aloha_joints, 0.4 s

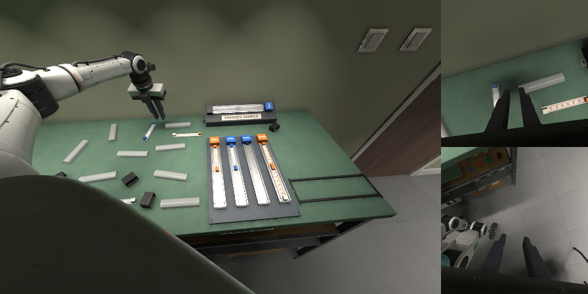R joints 111 102 -95 135 -82 104 30, 259 -400 153, 0 0 -100, 8 -100 0, 38. L joints 89 67 -96 60 89 -72 21, 534 601 66, 20 10 -98, 46 -89 0, 21. Torso joints 388. Base. Head 30 46. Camera 139 40 499, 60 35 -72, 50 -87 0
[1.555, 1.167, -1.672, 1.044, 1.548, -1.258, 0.371, 0.16, 1.941, 1.783, -1.657, 2.363, -1.425, 1.815, 0.518, 0.30, 0.388, 0.000, 0.000, 0.000, 0.524, 0.802]

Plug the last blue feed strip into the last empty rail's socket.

[1.489, 1.136, -1.630, 0.814, 1.598, -1.196, 0.142, 0.16, 1.941, 1.783, -1.657, 2.363, -1.426, 1.816, 0.517, 0.30, 0.389, 0.000, 0.000, 0.000, 0.523, 0.802]
